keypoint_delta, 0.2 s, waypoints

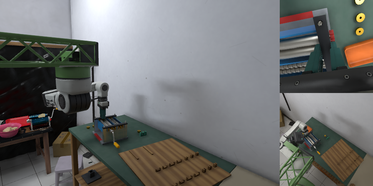R -261 445 1194, 0 100 0, -54 0 84, 21. Base. Camera 569, 1 21 98, 100 -4 0

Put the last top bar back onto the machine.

R500500500506501490494501509 B500500500
